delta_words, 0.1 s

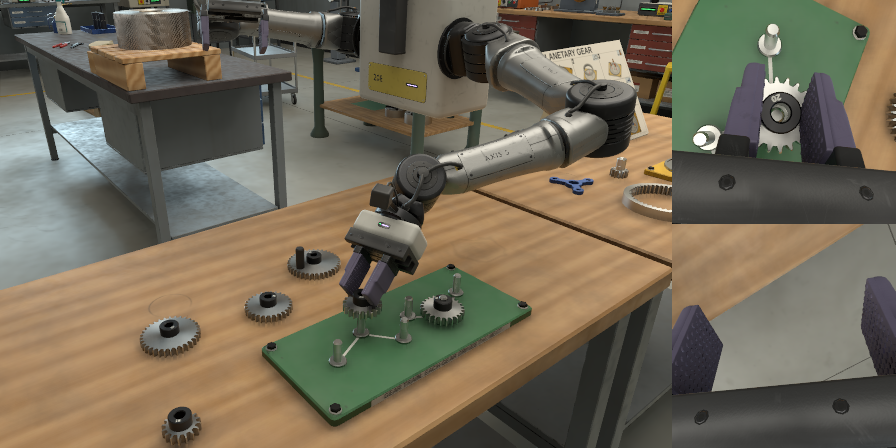R -189 138 1076, 3 89 -45, -96 -10 -26, 94. L 31 401 640, -48 61 -63, -79 0 61, 26. Base. Camera 493, 0 43 90, 100 1 0

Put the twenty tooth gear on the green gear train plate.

R right 0 L down 2 tipaway 0 close 12
